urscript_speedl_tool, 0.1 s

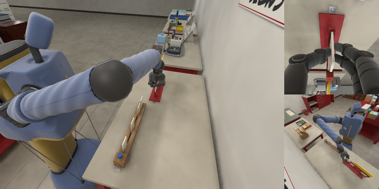R 121 625 908, 7 87 49, -98 -5 22, 0, tips 0 -11 176, 15 11 178, -15 11 177. Camera 1611, 1 62 78, 100 -2 0

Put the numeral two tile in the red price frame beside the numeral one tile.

speedl(in_tool([-0.015, 0.001, 0.038, 0.00, 0.00, 0.00]), a=5)
rq_move(255)
set_thumb([0.000, 0.000, 0.000])
set_index([0.000, 0.000, 0.000])
set_middle([0.000, 0.000, 0.000])
